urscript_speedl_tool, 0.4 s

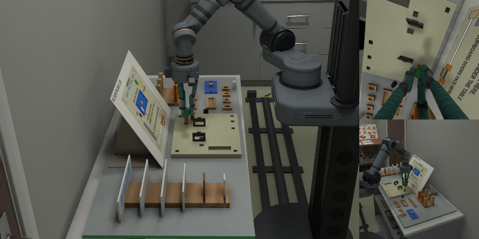R -6 873 1637, 0 100 -1, -54 -1 -84, 22. Base. Camera 958, -2 48 87, 100 4 0

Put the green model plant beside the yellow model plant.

speedl(in_tool([-0.008, -0.005, 0.005, 0.00, 0.00, 0.04]), a=5)
rq_move(255)
set_base([0.000, 0.000, 0.000])
